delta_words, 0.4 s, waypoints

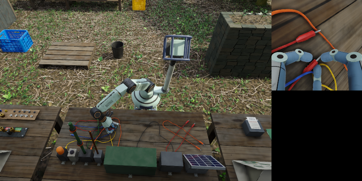R -183 1350 793, 51 86 -4, 39 -27 -88, 22, tips 0 -19 133, 16 9 132, -16 11 132. Base. Camera 1359, 0 74 67, 100 0 0

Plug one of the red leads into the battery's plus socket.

R down 9 near 1 tipaway 0 close 11t500507500i494497500m502497500 B500500500
